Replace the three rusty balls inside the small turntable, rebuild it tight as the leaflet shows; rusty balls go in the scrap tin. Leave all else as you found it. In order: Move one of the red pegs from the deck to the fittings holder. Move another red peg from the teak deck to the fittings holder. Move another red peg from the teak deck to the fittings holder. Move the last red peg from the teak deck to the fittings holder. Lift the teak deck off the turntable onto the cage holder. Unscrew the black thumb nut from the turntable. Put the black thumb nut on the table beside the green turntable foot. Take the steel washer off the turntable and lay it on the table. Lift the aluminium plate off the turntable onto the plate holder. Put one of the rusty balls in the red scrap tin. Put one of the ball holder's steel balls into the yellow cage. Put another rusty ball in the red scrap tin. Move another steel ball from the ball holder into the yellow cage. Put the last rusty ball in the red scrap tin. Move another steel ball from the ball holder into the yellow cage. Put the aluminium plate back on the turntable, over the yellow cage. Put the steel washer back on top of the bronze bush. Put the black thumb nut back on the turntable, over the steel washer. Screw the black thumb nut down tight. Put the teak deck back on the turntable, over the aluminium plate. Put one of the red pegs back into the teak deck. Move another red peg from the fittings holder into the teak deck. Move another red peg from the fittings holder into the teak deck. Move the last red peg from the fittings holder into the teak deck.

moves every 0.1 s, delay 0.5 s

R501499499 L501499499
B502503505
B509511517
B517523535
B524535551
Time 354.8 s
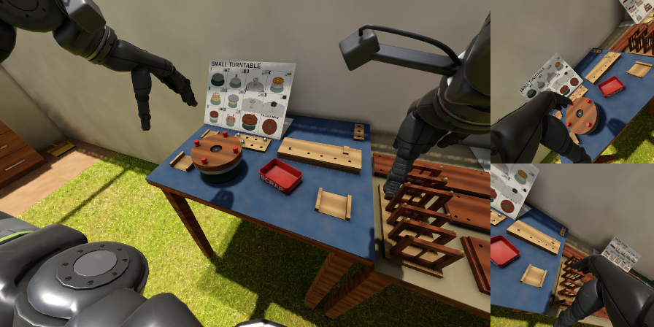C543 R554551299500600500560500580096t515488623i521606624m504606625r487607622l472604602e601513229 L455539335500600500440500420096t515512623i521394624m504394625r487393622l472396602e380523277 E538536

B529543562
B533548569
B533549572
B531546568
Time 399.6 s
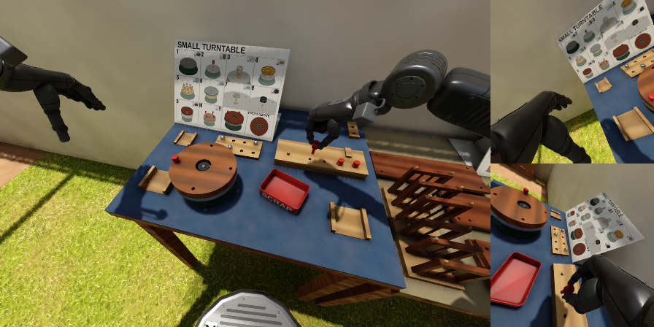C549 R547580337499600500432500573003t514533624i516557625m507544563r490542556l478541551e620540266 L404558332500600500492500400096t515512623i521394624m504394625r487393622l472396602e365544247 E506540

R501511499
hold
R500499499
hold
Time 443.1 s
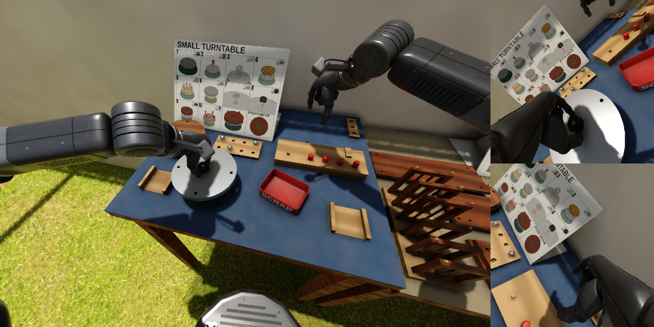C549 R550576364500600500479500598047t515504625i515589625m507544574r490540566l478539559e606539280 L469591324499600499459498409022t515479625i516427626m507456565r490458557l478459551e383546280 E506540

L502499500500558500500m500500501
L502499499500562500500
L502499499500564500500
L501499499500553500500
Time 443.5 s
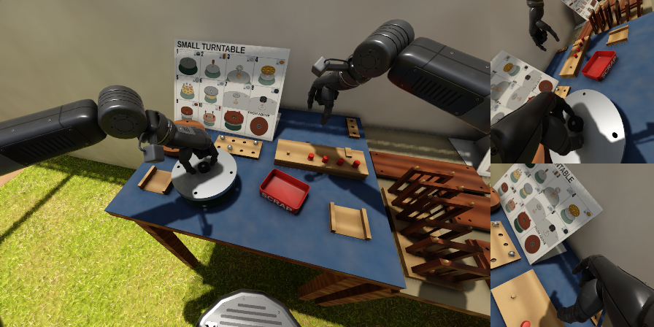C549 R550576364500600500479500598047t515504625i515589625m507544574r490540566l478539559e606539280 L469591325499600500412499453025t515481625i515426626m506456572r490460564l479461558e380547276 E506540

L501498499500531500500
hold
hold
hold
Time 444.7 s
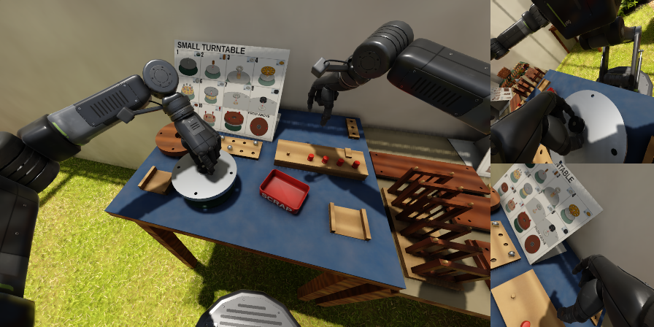C549 R550576364500600500479500598047t515504625i515589625m507544574r490540566l478539559e606539280 L469591325500600500425500566025t515481625i515426626m506456574r490460566l478461560e397555293 E506540

Lt500495500i500506500
Lt500495500i500506500
Lt500495500i500506500
Lt500495500i500501500
Lt500498500
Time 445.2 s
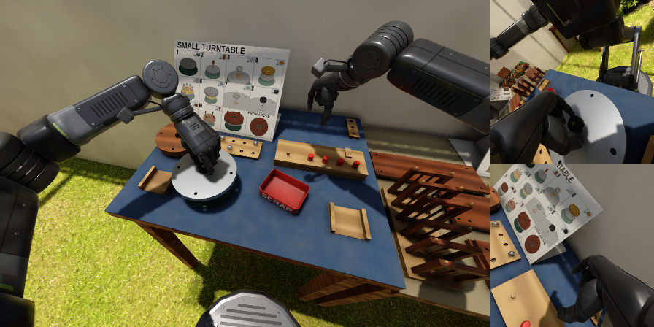C549 R550576364500600500479500598047t515504625i515589625m507544574r490540566l478539559e606539280 L469591325500600500425500566024t515481625i515426626m506456574r490460566l478461560e397555293 E506540

Lt501488497i502515496m500500499r500500499l501500499
Lt502476492i504529490m500500497r500500497l501500497
L500499499500498500500t503466486i506537484
L500499499500486500500m500500497r500500497l501500497e490497493
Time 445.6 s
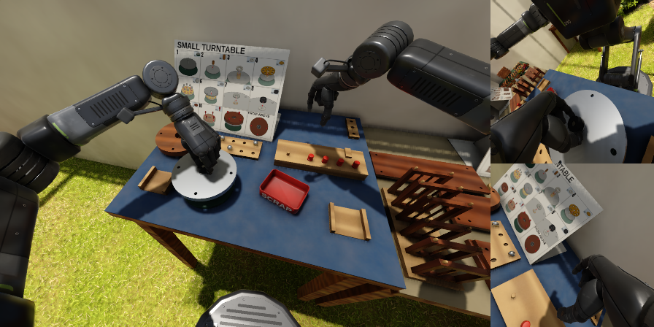C549 R550576364500600500479500598047t515504625i515589625m507544574r490540566l478539559e606539280 L469591325500600500425500566016t515475625i515431626m506456574r490460566l478461560e397555293 E506540

L499499499500471500500t503469488i506533486m500500497r500500497l501500498
L498499499500455500500t504468487i506534485m500500497l501500498
L498499499500446500500t504471489i505531487m500500497r500500497l500500498
L499499499500442500500t505468487i506534485m500500497l500500498e467491469
L499499498501443500500t506467486i504536483m500500497r500499497l500500498
L499499498501446500500t508467486m500500497l500499498
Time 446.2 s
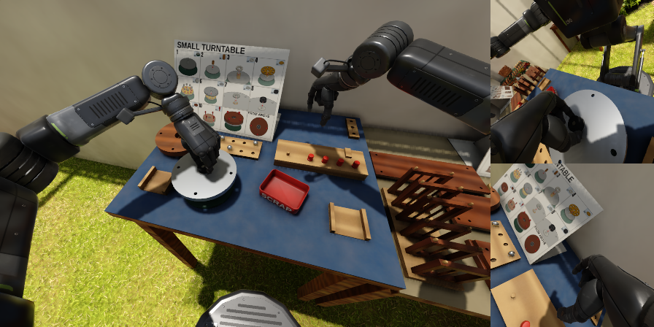C549 R550576364500600500479500598047t515504625i515589625m507544574r490540566l478539559e606539280 L469592325500600500421500562013t515472624i515433625m506456571r490460563l479461557e396555292 E506540

L499499498501448499500t508467486i505536484m500500497
L499499498500449499500t509467486m500499498r500499499
L500499498500448500500
L500499498500446501500i506535484r499499499l500499499
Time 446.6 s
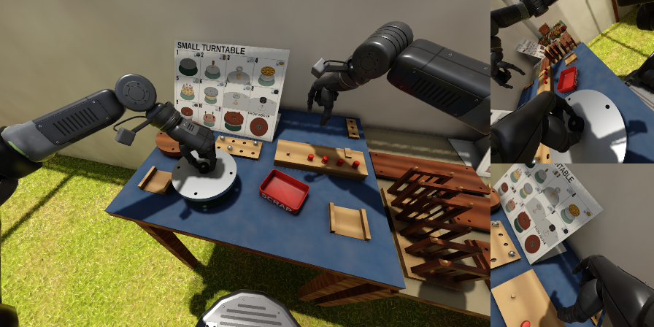C549 R550576364500600500479500598047t515504625i515589625m507544574r490540566l478539559e606539280 L469592325499600500400499502012t512472624i518433626m506456567r490460559l479461554e385553282 E506540

L501499498500443501500
L501499498501440500500
L501499499501437500500
L502499499500439501500e551487541
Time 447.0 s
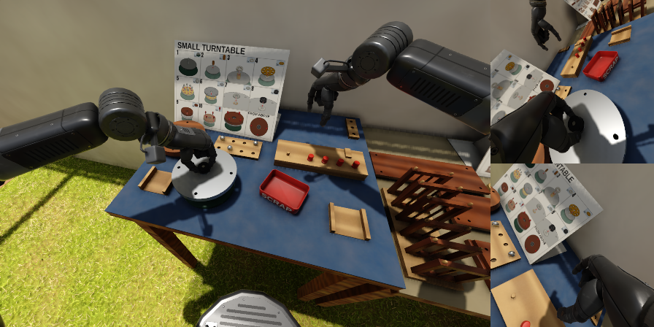C549 R550576364500600500479500598047t515504625i515589625m507544574r490540566l478539559e606540280 L468592325500600500421500438013t514472624i515433626m506456563r490459557l479460552e379550276 E506540

L502499499500457501500
Le520487513
hold
L500499500500499501500
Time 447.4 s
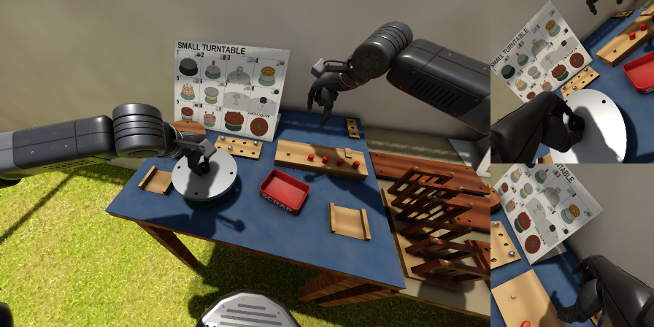C549 R550576364500600500479500598047t515504625i515589625m507544574r490540566l478539559e606540280 L468592325500600499473499404013t516472624i515433626m506455563r490458556l478459551e386549284 E506540

hold
L501499500
hold
L501499500500501500500t503480494i503520494
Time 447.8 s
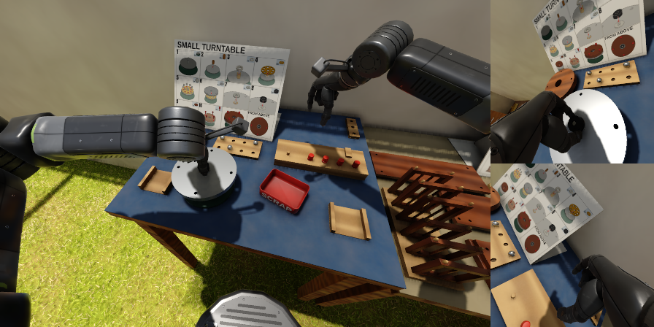C549 R550576364500600500479500598047t515504625i515589625m507544574r490540566l478539559e606539280 L468591324501600500540500408013t515473624i515433625m506455563r490458556l478459551e399545294 E506540

L501499500500503500500t500498500i500502500
L501499500500507500500t500501500i500499500
L501499500500514500500t500501500i500499500
L500500499500527500500t500501500i500499500
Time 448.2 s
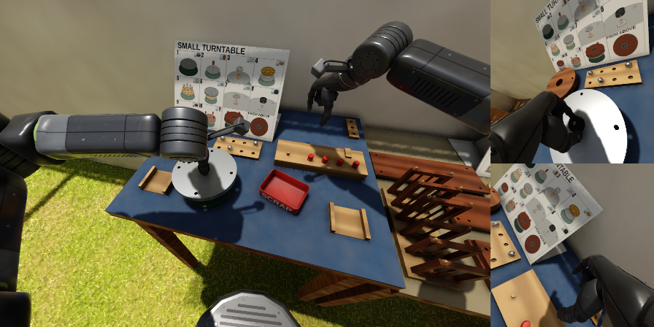C549 R550576364500600500479500598047t515504625i515589625m507544574r490540566l478539559e606540280 L468592325500600500540500408014t516473624i515434625m506455563r490458556l478459551e400545295 E506540

L499500499500544500500t500502500i500498500
L499499499500556500500t500506500i500494500m500501504r500500502l500501502e458505464
L499498499501559500500t500505500m500500506r500501504l501502505e459501462
L499498499501558499500t500503500i500497500m500500506l500501504
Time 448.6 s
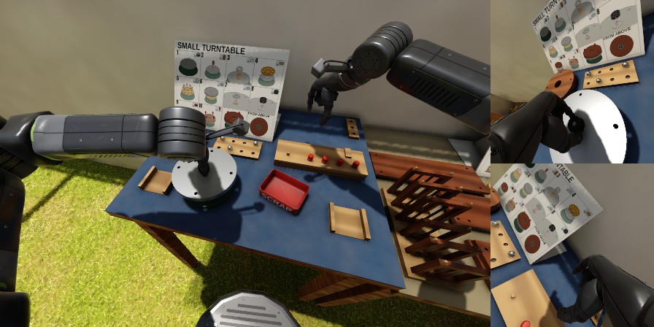C549 R550576364500600500479500598047t515504625i515589625m507544574r490540566l478539559e606540280 L469591325500600500535500406017t515475625i515431626m506455563r490458556l478459551e399545294 E506540

L500498500500554499500m500500506r500501506
L500498501500551499500m500501505l500500502
L501498500500550499500r500501505e497503497
L501499500500549499500t500499500m500500502r500500502l501500502
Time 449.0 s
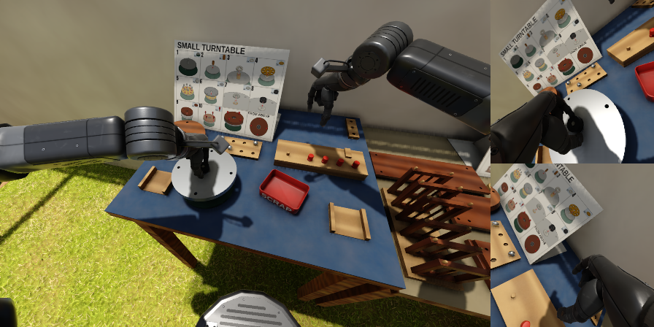C549 R550576364500600500479500598047t515504625i515589625m507544574r490540566l478539559e606539280 L469592325499600499479499402023t515479625i515427626m506456565r490458558l478460552e388546285 E506540

L501499500500550499500r500500501l501500502e512514514
L501499500500555499500e521522523
L501499499500560499500
L502499499500564500500l500500501
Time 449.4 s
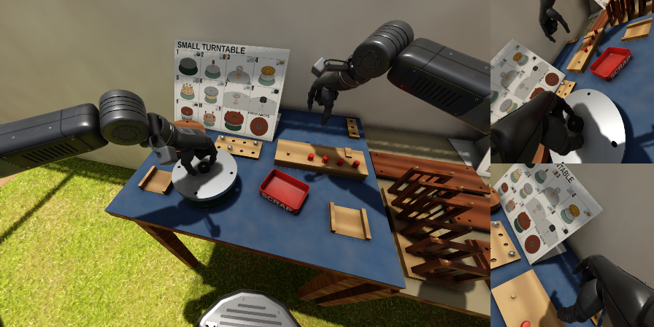C549 R550576364500600500479500598047t515504625i515589625m507544574r490540566l478539559e606539280 L468591325499600500421499439025t515481625i515426626m506456573r490460564l478460556e380547276 E506540

L502498499500562500500
L502498499500544500500
L500499498500522500500
hold
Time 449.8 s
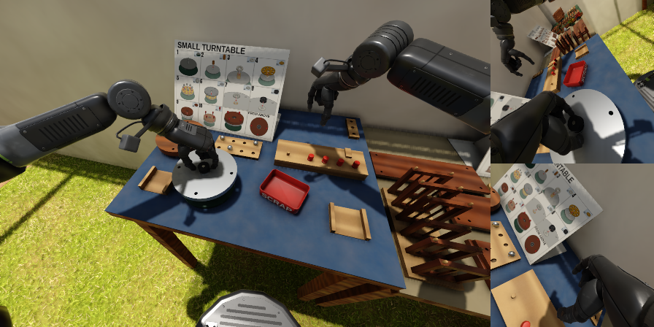C549 R550576364500600500479500598047t515504625i515589625m507544574r490540566l478539559e606539280 L469592325500600500400500501024t515480625i515426626m506456574r490460566l479461558e383551280 E506540

hold
hold
L501499500t500494500i500507500
hold
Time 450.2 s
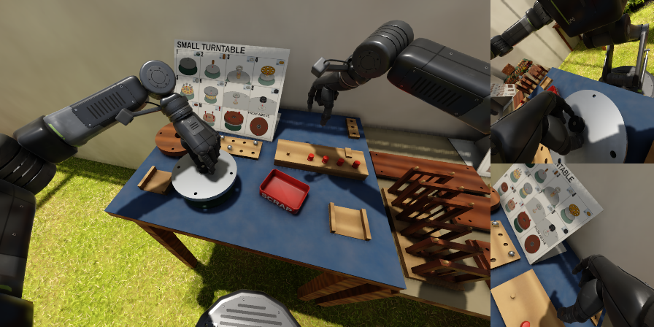C549 R550576364500600500479500598047t515504625i515589625m507544574r490540566l478539559e606539280 L469591325501600500423501564024t515480625i515426626m506456574r490460566l478461559e396555292 E506540

Lt500495500i500507500
Lt500495500i500507500
Lt500494499i501508498
Lt501481494i503520493m500500498r500500498l501500498
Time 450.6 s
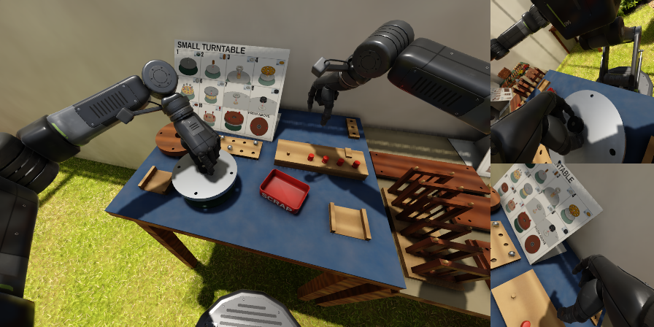C549 R550576364500600500479500598047t515504625i515589625m507544574r490540566l478539559e606539280 L469591325501600500425500566024t515480625i515426626m506456574r490460566l478461559e397555293 E506540

Lt503469488i505531486m500500497r500500497
Lt504466486i506534485m500500497l501500497
L499499499500494500500t504466486i504535484m500500497r500500497
L498499499500481500500m500500497r500500497l501500498e485496490
L499499499500464501500t506466486m500500497l500500498
L498499499500450501500m500500497r500500497l500500498
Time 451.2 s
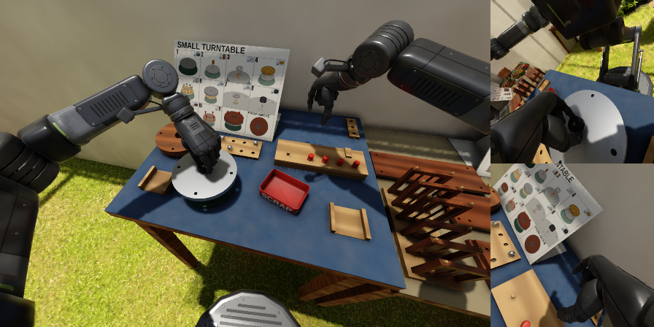C549 R550576364500600500479500598047t515504625i515589625m507544574r490540566l478539559e606539280 L469591325500600500425500566015t515474625i515433626m506456573r490460565l479461559e397555293 E506540

L498499499500443500500
L498499499501442499500t507466486m500500497r500499497l500499498
L499499499501444500500e475489474
L499499498500446500500
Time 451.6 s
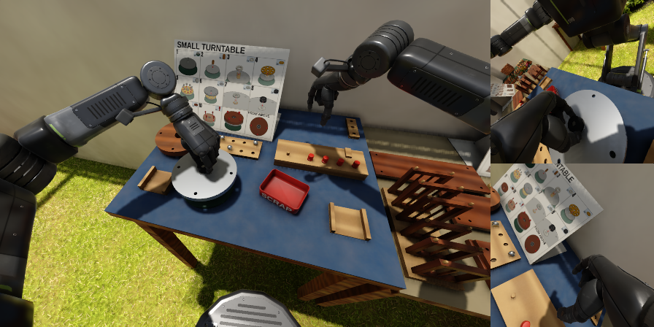C549 R550576364500600500479500598047t515504625i515589625m507544574r490540566l478539559e606539280 L469591325500600500419500559013t513473624i517433625m506456569r490460562l479460556e395555291 E506540

L499499498500449500500t507467486m500499498r500499499l500499499
L499499498500448500500
L500499498501447500500
L500499497501444500500r500499499l500499499
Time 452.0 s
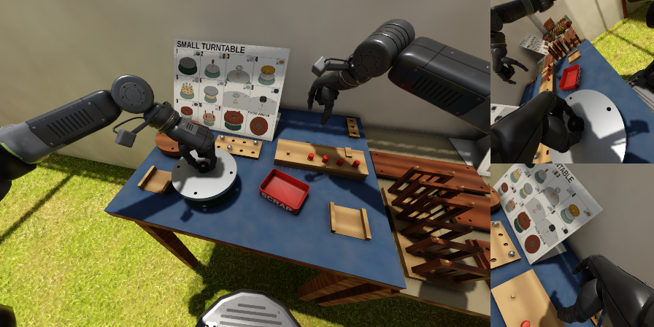C549 R550576364500600500479500598047t515504625i515589625m507544574r490540566l478539559e606539280 L469591325499600500400499495013t514472624i517433626m506456566r490460559l479460553e383553281 E506540

L501499497500441500500
L501499498500439500500
L502499498500438501500e549495542
L502499498501445501500e547485536
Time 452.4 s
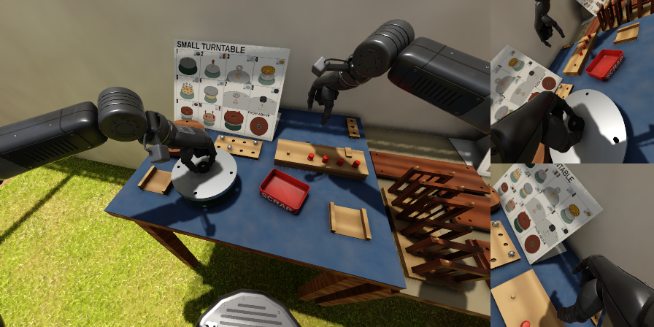C549 R550576364500600500479500598047t515504625i515589625m507544574r490540566l478539559e606539280 L468591325499600499426499433013t515472624i517433626m506455563r490459557l478459552e379549276 E506540

L501499499501466501500
hold
L501499500500497501500
hold
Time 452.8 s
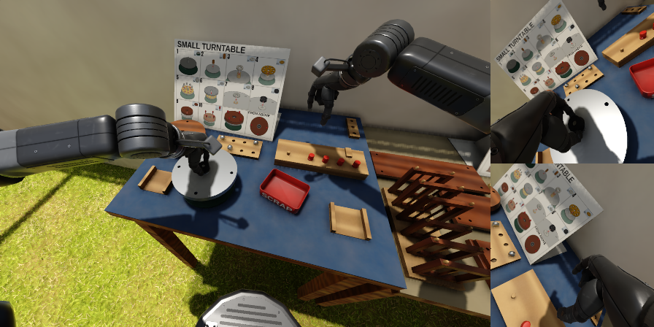C549 R550576364500600500479500598047t515504625i515589625m507544574r490540566l478539559e606539280 L468591325501600499491499400014t516473624i517433625m506455563r490458556l478458551e388549285 E506540

hold
L501499500500502500500t505470489i503529488r499499500
L501499500500505500500t502487497i501513497r500499500e496494497
L501499500500512500500t500501500i499500500r500501500e490493493
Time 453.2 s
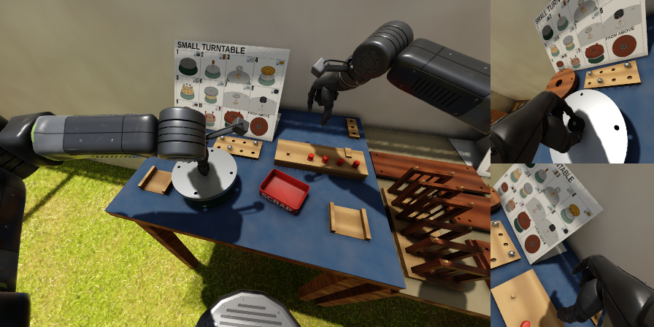C549 R550576364500600500479500598047t515504625i515589625m507544574r490540566l478539559e606539280 L468591325501600500540500408014t516473624i517434625m506455563r490458556l478458551e399545294 E506540

L502499500500521500500i496499500r500501500
L501500499499537500500t502501500i499498500
L500499499499552500500t502501500i499498500
L498499499500558500500t501504500i499496500m500500501e458507462
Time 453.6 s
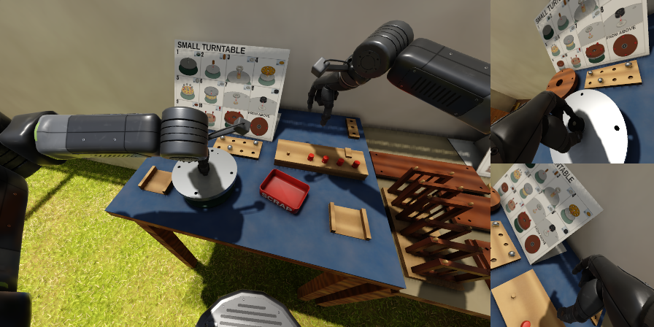C549 R550576364500600500479500598047t515504625i515589625m507544574r490540566l478539559e606539280 L468591325500600500540500408014t515473624i519434626m506455563r490458556l478458551e400545295 E506540

L499498499501559499500t500507499i499493499m500501505r500502503l500500503
L500498499501555499500t500505500i499496500m500500506r500501506l500501504
L500499500500552499500t500502500i499499500m500500506r500501505l501503506
L500499501500550499500i499501500m500500506r500500503l501501503
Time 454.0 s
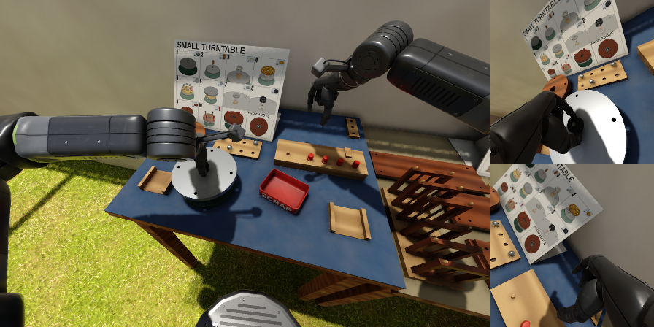C549 R550576364500600500479500598047t515504625i515589625m507544574r490540566l478539559e606539280 L469591325500600499514500401017t514476624i517431626m506455563r490458556l478458551e393544290 E506540

L500499501500550499500t499499500m500501505r500500502
L501498500500549499500t500499500r500500502l500500502
L501499499500553499500t500499500r500500502e518518520
L502499499500558499500r500500502
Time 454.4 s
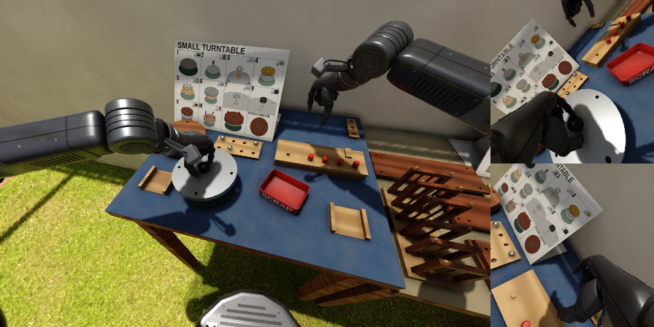C549 R550576364500600500479500598047t515504625i515589625m507544574r490540566l478539559e606539280 L469592325499600500443499418026t515481624i516425626m506456567r490460559l478458553e381546278 E506540

L501499499500563499500r500500502
L502499499500564500500l500501501
L502499499500553500500r500500501
L502499498500530501500
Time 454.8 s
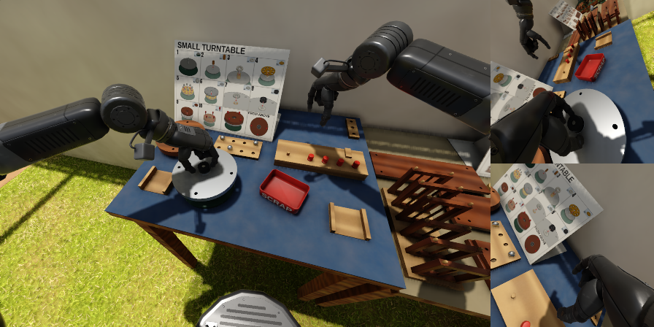C549 R550576364500600500479500598047t515504625i515589625m507544574r490540566l478539559e606539280 L468592325499600500405499468025t515481624i515426626m506457574r490460563l478459557e381549278 E506540

L500498498500510501500l501500501
hold
L499499499
Lt500498500i500503500
